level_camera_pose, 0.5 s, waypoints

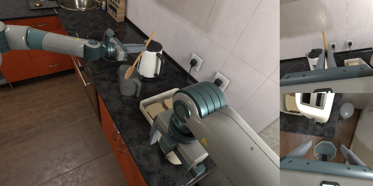R 124 470 182, 0 100 0, 50 0 -87, 128. L 58 432 725, 85 17 49, 50 0 -87, 11. Camera 1570, 7 72 69, 99 -10 0
R531617295500600500550500413128 L515608431585517549550500413011

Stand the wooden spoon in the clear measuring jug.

L512629430586517549550500413001
